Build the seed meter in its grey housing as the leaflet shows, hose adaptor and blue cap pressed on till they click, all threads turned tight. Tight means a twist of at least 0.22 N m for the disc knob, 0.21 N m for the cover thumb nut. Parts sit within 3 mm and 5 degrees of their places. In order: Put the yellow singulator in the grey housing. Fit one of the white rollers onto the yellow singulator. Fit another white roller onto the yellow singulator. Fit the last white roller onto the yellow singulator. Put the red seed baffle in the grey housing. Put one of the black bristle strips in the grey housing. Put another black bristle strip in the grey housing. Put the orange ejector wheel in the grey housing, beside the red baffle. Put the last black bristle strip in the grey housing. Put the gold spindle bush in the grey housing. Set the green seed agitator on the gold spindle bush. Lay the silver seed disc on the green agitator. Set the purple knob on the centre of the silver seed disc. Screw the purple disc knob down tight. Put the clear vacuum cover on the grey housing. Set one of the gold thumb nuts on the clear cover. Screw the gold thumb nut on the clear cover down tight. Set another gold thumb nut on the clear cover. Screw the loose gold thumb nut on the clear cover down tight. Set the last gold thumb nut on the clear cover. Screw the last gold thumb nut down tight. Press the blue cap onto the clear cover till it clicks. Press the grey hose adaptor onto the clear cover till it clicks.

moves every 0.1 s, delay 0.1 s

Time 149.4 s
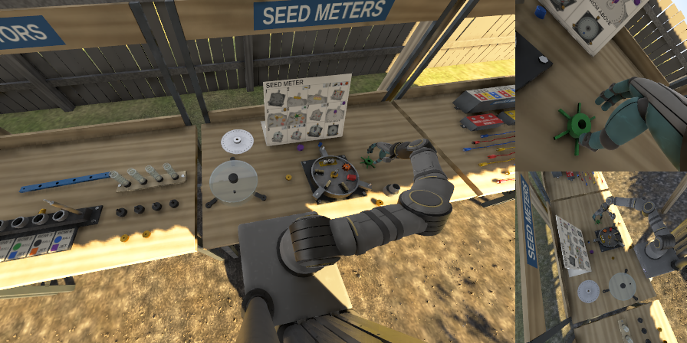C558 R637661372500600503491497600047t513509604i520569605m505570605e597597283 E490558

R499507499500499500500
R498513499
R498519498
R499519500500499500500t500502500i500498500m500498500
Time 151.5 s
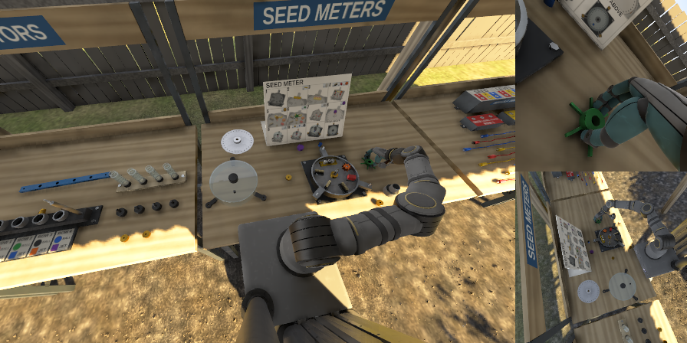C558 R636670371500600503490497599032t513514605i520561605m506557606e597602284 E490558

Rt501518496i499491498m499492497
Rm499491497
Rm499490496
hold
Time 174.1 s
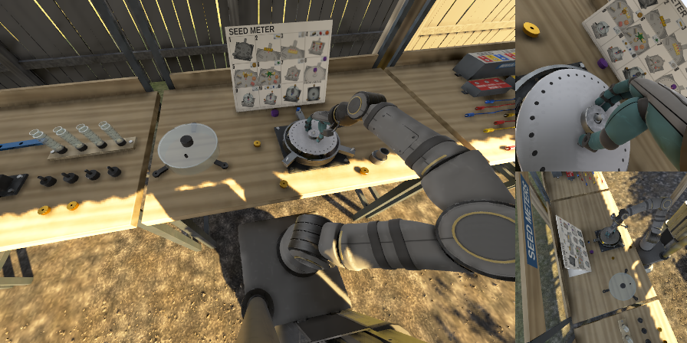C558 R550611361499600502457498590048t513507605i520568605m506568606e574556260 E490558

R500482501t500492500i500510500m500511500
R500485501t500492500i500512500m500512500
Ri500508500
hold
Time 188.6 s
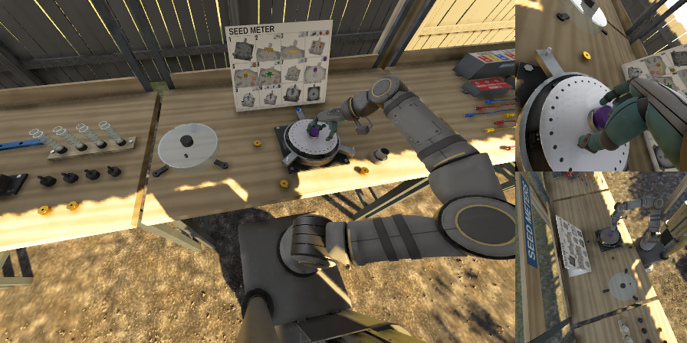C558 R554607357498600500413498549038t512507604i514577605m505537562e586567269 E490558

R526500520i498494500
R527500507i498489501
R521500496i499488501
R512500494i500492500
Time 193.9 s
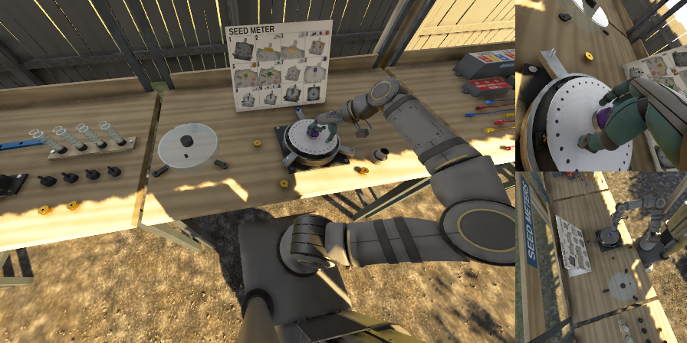C558 R552608353498600501413498550036t512507604i513575605m505537562e584566265 E490558

Ri499496500
hold
hold
R498500509t500505500i500496500
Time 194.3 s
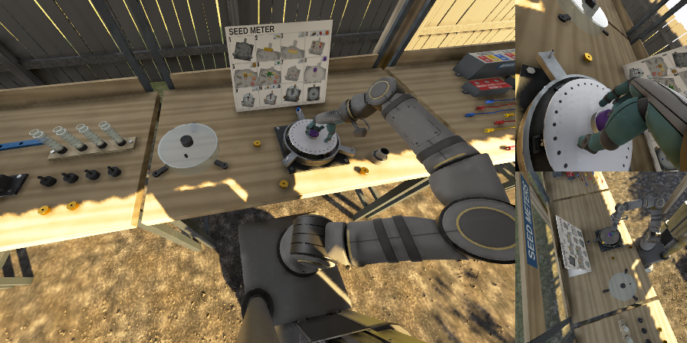C558 R551608354498600501413498550035t513507604i512572605m505537562e584565266 E490558

R497499516500498500500t500504500i500495500
R497500521500489500500t500504500i500495500
R498501520500478500500i500498500
R499502514500465500500t501508499i501492499m500500499
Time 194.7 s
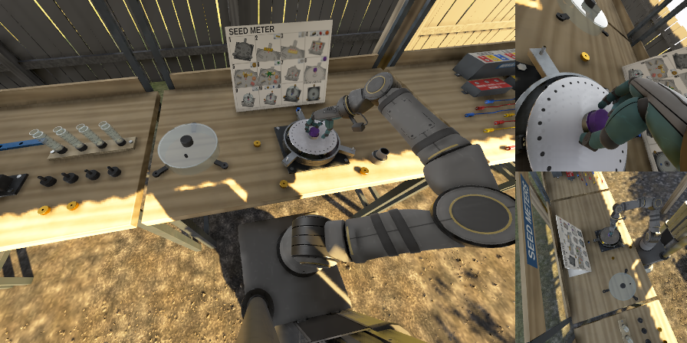C558 R551607359498600500408498540029t513511604i513567605m505537562e585567274 E490558

R500501508500456500500t500501500i500499500m500499500
R500500502500456500500t500508499i501492499m500500499
R500500500500463500500t500498500i500503500m500500501
R499500500500477500500t500498500
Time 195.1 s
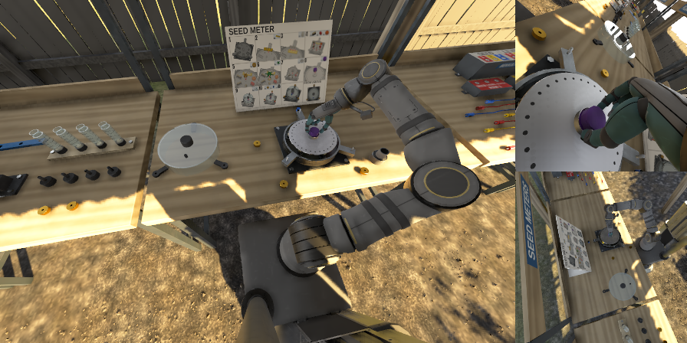C558 R551608361497600500400497492020t513516604i513562605m505537562e586574290 E490558

hold
hold
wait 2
R501500500500502499500
R501500500500504499500t500503500i500498500
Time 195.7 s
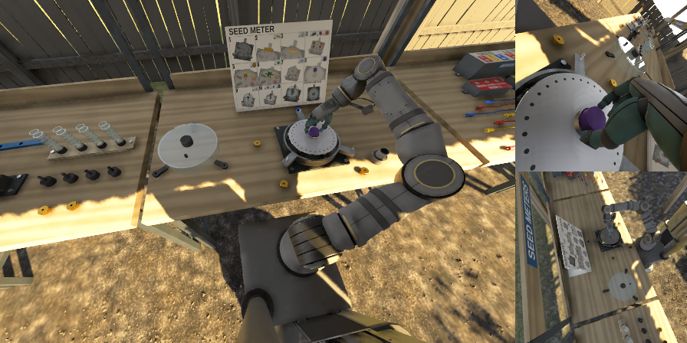C558 R550608361497600499402497482026t513513604i513566605m505537563e586574293 E490558

Rt500505500i500496500
hold
Rt500504500i500496500
Rt500503500i500496500
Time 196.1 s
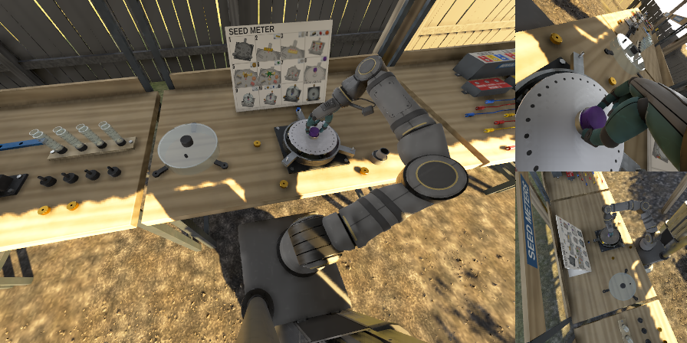C558 R551608361498600499401498486020t513517604i513563605m505537563e586574292 E490558

Rt500503500
Rt500499500i500501500
Rt501517496i502484496m500500498
Rt504534486i505467486m500500497
Rt505544476i507458476
R500499500500502500500m500500497
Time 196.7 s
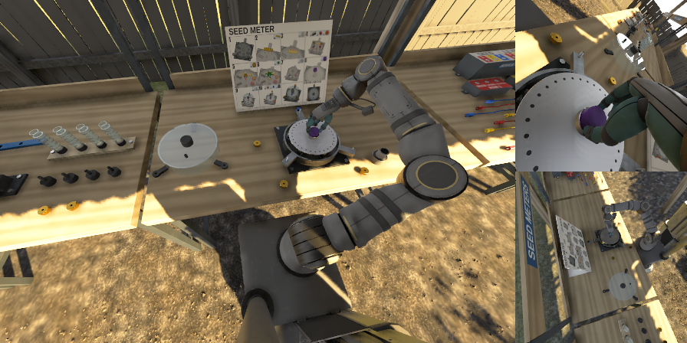C558 R551608361498600499401498486014t514521604i513559605m505537561e586574292 E490558

R500499500500513500500t505543475i508458474m500500497
R499499500500527500500
R499499500500544500500m500500497
R499499500501555500500e494474444
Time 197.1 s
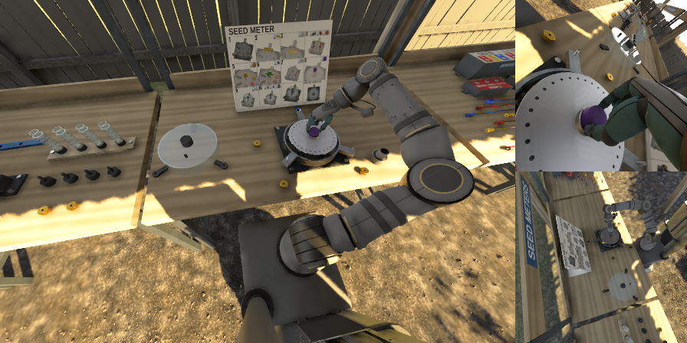C558 R551608361498600500400498504013t512522604i513559605m505537558e586571284 E490558

R499499500501562500500
R499499500501564500500m500500498
R499498501501565500500
R500498501501565500500
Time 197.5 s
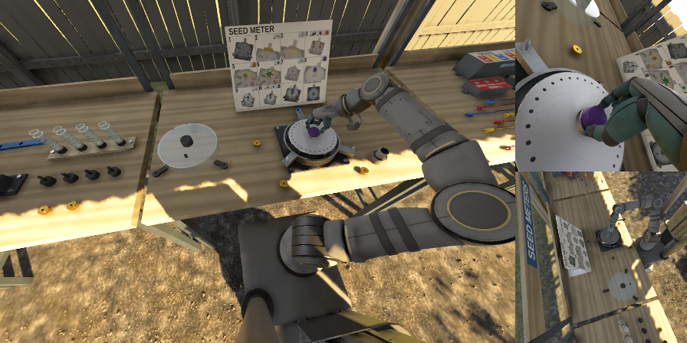C558 R551608361499600501428498570013t510522604i514559605m505537555e577558264 E490558

R500498501501564500500t509542475m500501498
R500499501500563500500e429467485
R500500501500562500500e444478497
R500500501500562501500e462487506
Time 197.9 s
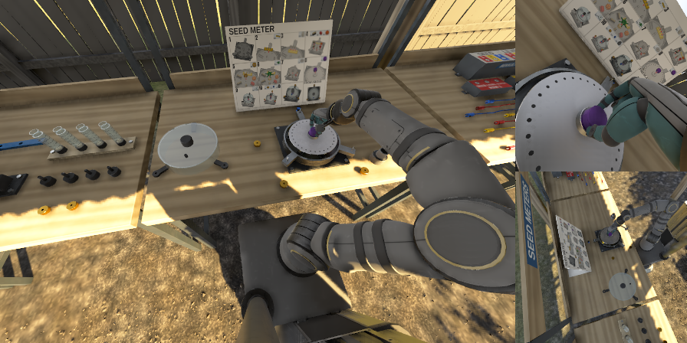C558 R551608361501600502487498599013t510523604i514559605m505538553e557547257 E490558

R501500501501563500500e473491517
R502500502501564500500t513541475e480493529
R503499501501559500500e482494535
R503499500501551500500
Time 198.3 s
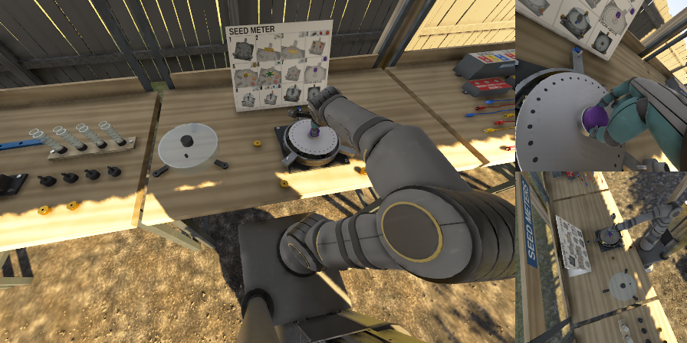C558 R550608361502600501557498582012t505524603i516559604m505538553e546543262 E490558

R503498500500534500500t518541475i505459475e485497525
Rt521541475
R503498498499507500500
R503498498t523542474i505460476
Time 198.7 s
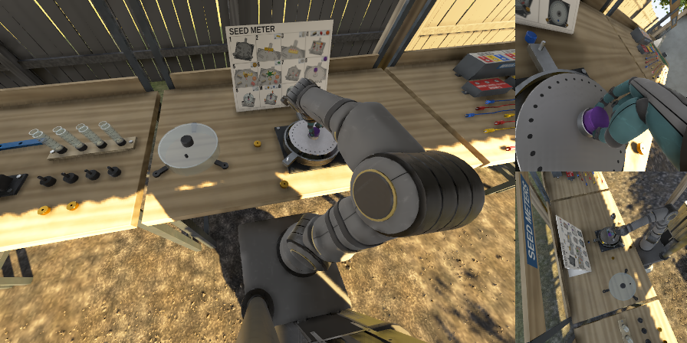C558 R551608361503600502587497549011t501524602i517557604m505538553e541541270 E490558

hold
Rt521539479i503461478
Rt510517496i500483495
Rt499500500i500501500
Rt500499500
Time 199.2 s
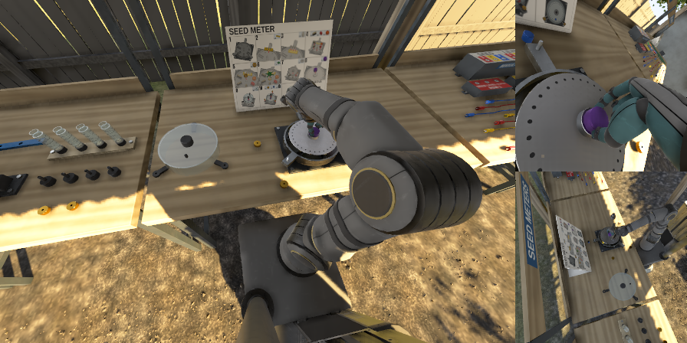C558 R551608361504600502587496549012t502523603i517557604m505538553e541541271 E490558

Rt500499500i499502500
Rt501499499i500502500
Rt501496499i500504500
Rt506489501i498509501m500499504
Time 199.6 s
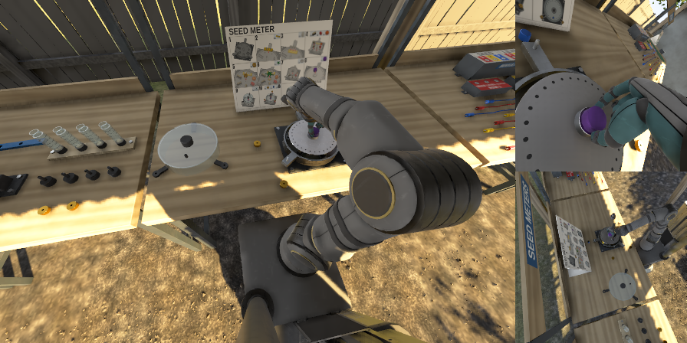C558 R551608361503600501588497547016t501520602i517561605m505538553e541541271 E490558

Rt509490502i496510501m500498506
Rt508495502i496506501m500499507
Rt506499501i498500500m500500505
R500494501t503501501i499497500m500500504
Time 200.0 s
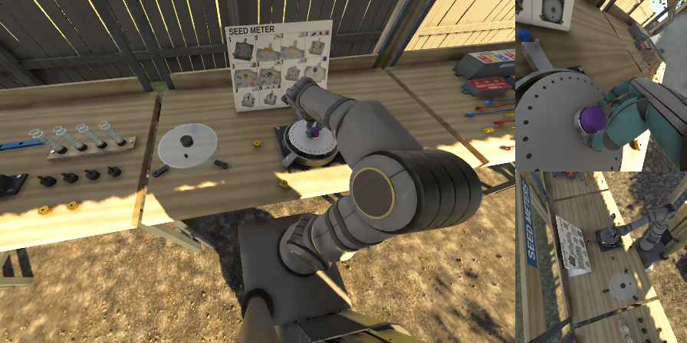C558 R551608361503600501588497547029t510511604i513570606m505536559e541541271 E490558

R500487501t502497500i500501499
R500482501t501491500i499507500e510501497
R500483500t501489500i500510500e511502498
R500488500
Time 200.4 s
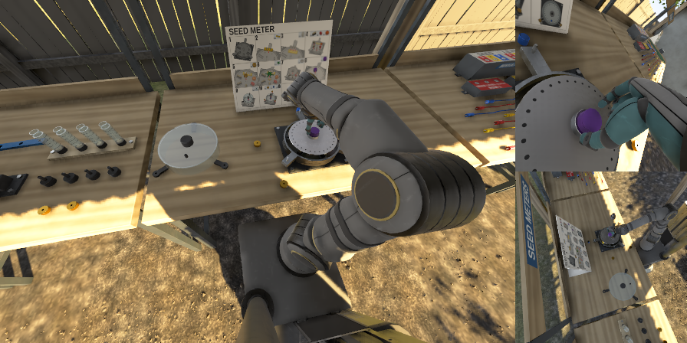C558 R551604361503600501588497547035t512507605i513573606m505536562e544542270 E490558

hold
hold
hold
hold
Rt500499500i500502500m500500502
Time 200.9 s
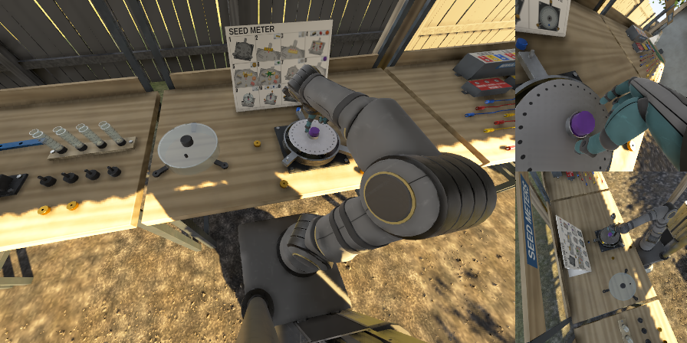C558 R551602361503600501588497547044t513500605i513578606m505536562e544542270 E490558

Rt500496500i502505500m499503515
Rt500493500i505508500m499516533
Rt500491499i506508499m500543539
Ri505506499m501546528
Rm501536510
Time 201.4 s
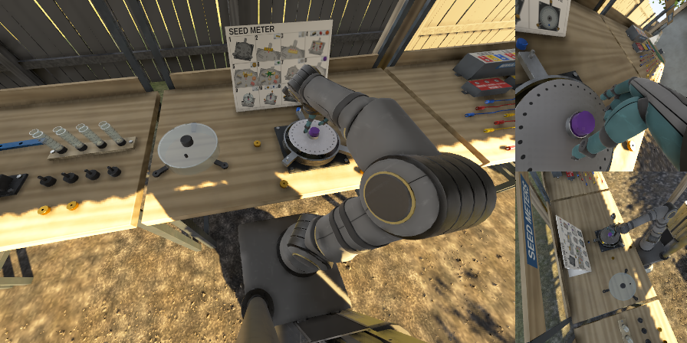C558 R551602361503600501588497547063t513493604i517586605m504550595e544542270 E490558

Rm501520501
hold
R500500501t500501500i500498500m500498499
R494500500500497500500t500507501i500493501m500490499
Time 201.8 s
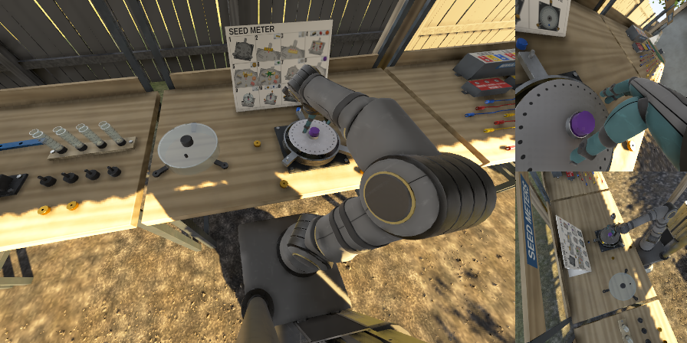C558 R551602361503600501588497547081t513490603i520589604m505589606e544542270 E490558

R485500500500492500500t500512501i500488501m500489500e511502498
R467500498500482500500t500513501i500491500e523505498
R450501497500473500500t500505500m500495500e530507500
R434501496500465501500t500504500i500501499m500495500e531508504
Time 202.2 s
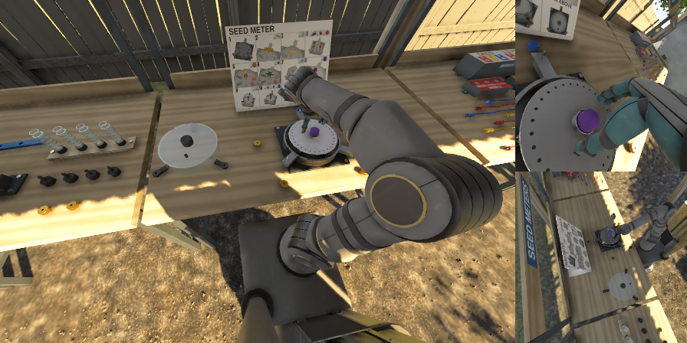C558 R544602360503600501582497558062t513502605i520576606m505578605e550543270 E490558

R427501495499461501500i500498499
R423501495499459501500t500509500i500498500m500497500
R423501494499458500500t500501500i500501500m500499500
R423502494500458500500i500499500
